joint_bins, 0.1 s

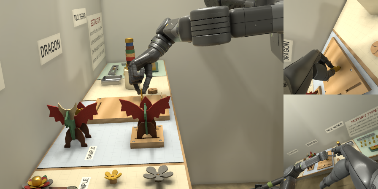R joints 104 41 -34 144 85 -90 139, 293 -31 368, 9 89 -45, 99 -14 -9, 96, tips 15 -12 123, 21 106 124, 4 106 125, -13 107 122, -28 104 102. L joints 96 38 -96 104 46 -98 67, 542 238 35, -9 45 -89, -98 -19 0, 0, tips 15 -40 124, 17 -54 126, 6 -44 72, -10 -40 65, -22 -40 58. Torso joints 217. Base. Camera 301 1262 325, 22 -94 -28, -98 -21 -6

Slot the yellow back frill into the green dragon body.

128 128 128 128 128 128 128 255 128 128 128 128 128 128 128 128 128 128 128 128 128 128 128 129 128 129 129 129 127 127 0 128 128 128 128 128 128 128 128 127 128 128 127 128 128 127 128 128 128 128
